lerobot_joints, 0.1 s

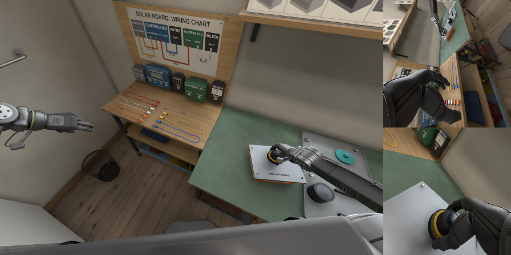R joints -26 67 -5 106 31 -38 47, 397 -444 904, -2 0 -100, 98 -20 -2, 62, tips 13 3 105, 19 78 106, 5 78 105, -8 36 47, -18 35 43. L joints 31 78 -35 92 116 -59 -96, 497 400 1091, 42 3 -91, -9 100 0, 56, tips 13 -5 105, 20 -74 106, 5 -74 106, -8 -34 55, -18 -33 50. Torso joints 873. Base. Head -5 52. Camera 128 -8 1535, 61 -5 -79, -9 -100 0
{"right_j1.pos": -25.5, "right_j2.pos": 67.5, "right_j3.pos": -5.3, "right_j4.pos": 105.6, "right_j5.pos": 30.9, "right_j6.pos": -38.0, "right_j7.pos": 47.1, "right_grip.pos": 77, "right_thumb_x.pos": 12.5, "right_thumb_y.pos": 3.3, "right_thumb_z.pos": 104.8, "right_index_x.pos": 19.2, "right_index_y.pos": 77.7, "right_index_z.pos": 105.6, "right_middle_x.pos": 5.1, "right_middle_y.pos": 78.0, "right_middle_z.pos": 105.2, "right_ring_x.pos": -8.4, "right_ring_y.pos": 36.0, "right_ring_z.pos": 47.4, "right_little_x.pos": -18.3, "right_little_y.pos": 35.0, "right_little_z.pos": 43.2, "left_j1.pos": 31.3, "left_j2.pos": 78.3, "left_j3.pos": -35.3, "left_j4.pos": 91.7, "left_j5.pos": 116.2, "left_j6.pos": -59.4, "left_j7.pos": -96.3, "left_grip.pos": 70, "left_thumb_x.pos": 12.8, "left_thumb_y.pos": -5.1, "left_thumb_z.pos": 104.6, "left_index_x.pos": 20.1, "left_index_y.pos": -73.7, "left_index_z.pos": 105.8, "left_middle_x.pos": 5.3, "left_middle_y.pos": -73.9, "left_middle_z.pos": 105.6, "left_ring_x.pos": -8.5, "left_ring_y.pos": -33.7, "left_ring_z.pos": 55.4, "left_little_x.pos": -18.3, "left_little_y.pos": -32.7, "left_little_z.pos": 50.4, "t1.pos": 872.7, "forward.pos": 0.0, "left.pos": 0.0, "turn_left.pos": 0.0, "pan.pos": -5.0, "tilt.pos": 52.2}

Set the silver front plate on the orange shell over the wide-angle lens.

{"right_j1.pos": -25.9, "right_j2.pos": 67.6, "right_j3.pos": -5.1, "right_j4.pos": 105.9, "right_j5.pos": 30.9, "right_j6.pos": -38.2, "right_j7.pos": 47.3, "right_grip.pos": 60, "right_thumb_x.pos": 11.5, "right_thumb_y.pos": 3.3, "right_thumb_z.pos": 104.8, "right_index_x.pos": 19.2, "right_index_y.pos": 76.7, "right_index_z.pos": 105.6, "right_middle_x.pos": 5.1, "right_middle_y.pos": 77.0, "right_middle_z.pos": 105.2, "right_ring_x.pos": -8.5, "right_ring_y.pos": 35.3, "right_ring_z.pos": 46.8, "right_little_x.pos": -18.0, "right_little_y.pos": 35.0, "right_little_z.pos": 43.2, "left_j1.pos": 31.2, "left_j2.pos": 78.4, "left_j3.pos": -35.3, "left_j4.pos": 91.7, "left_j5.pos": 116.3, "left_j6.pos": -59.3, "left_j7.pos": -96.4, "left_grip.pos": 70, "left_thumb_x.pos": 12.8, "left_thumb_y.pos": -5.4, "left_thumb_z.pos": 104.6, "left_index_x.pos": 20.1, "left_index_y.pos": -73.9, "left_index_z.pos": 105.8, "left_middle_x.pos": 5.4, "left_middle_y.pos": -74.1, "left_middle_z.pos": 105.6, "left_ring_x.pos": -8.5, "left_ring_y.pos": -33.7, "left_ring_z.pos": 55.1, "left_little_x.pos": -18.1, "left_little_y.pos": -32.7, "left_little_z.pos": 50.4, "t1.pos": 872.9, "forward.pos": 0.0, "left.pos": -0.1, "turn_left.pos": 0.0, "pan.pos": -5.0, "tilt.pos": 52.2}
